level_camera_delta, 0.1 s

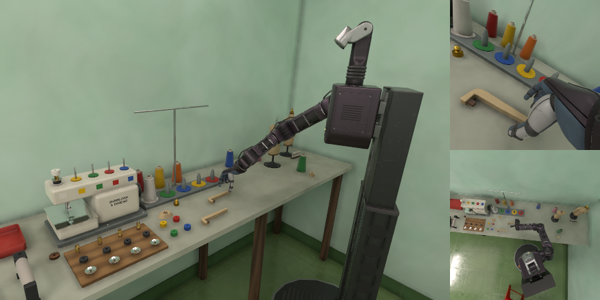R 27 579 1230, -18 97 -18, -69 0 72, 37, tips 13 5 105, 13 72 105, 5 37 62, -8 34 55, -18 33 50. Base. Camera 625, 1 30 95, 100 -5 0

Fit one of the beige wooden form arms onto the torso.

R496510499501499501496t500503500i500496500m500500499r500500500l500500500 B500500500
